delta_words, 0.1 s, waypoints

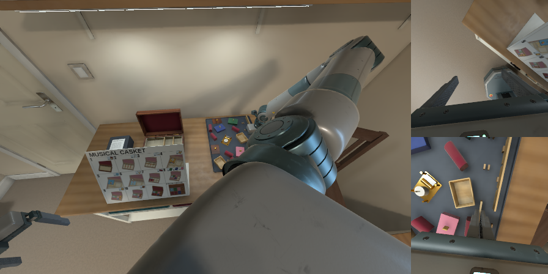R 307 741 526, 0 100 0, 99 0 11, 4. L -551 580 8, 0 100 0, 64 0 76, 128. Base. Head -50 52. Camera 769, 0 79 61, 100 0 0

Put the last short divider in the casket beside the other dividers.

R right 0 tipaway 0 close 4 L right 0 tipaway 0 B500500500 E501500
